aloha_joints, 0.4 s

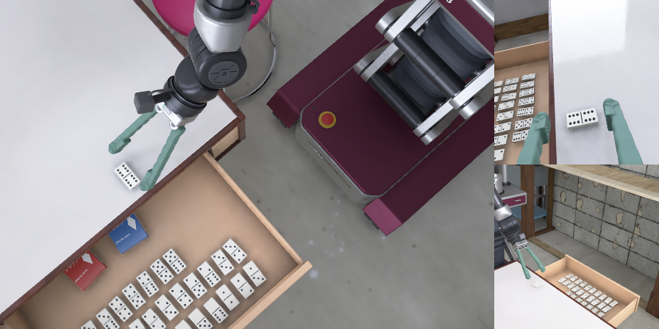R joints 43 67 29 100 -9 -27 149, 708 -194 793, 76 -1 -65, -1 -100 0, 68. Torso joints 211. Camera 667 59 1674, -12 -14 -98, -76 65 0
[0.747, 1.170, 0.500, 1.753, -0.158, -0.471, 2.598, 0.71, 0.211]

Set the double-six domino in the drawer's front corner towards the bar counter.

[0.760, 1.186, 0.513, 1.737, -0.178, -0.460, 2.596, 0.71, 0.211]
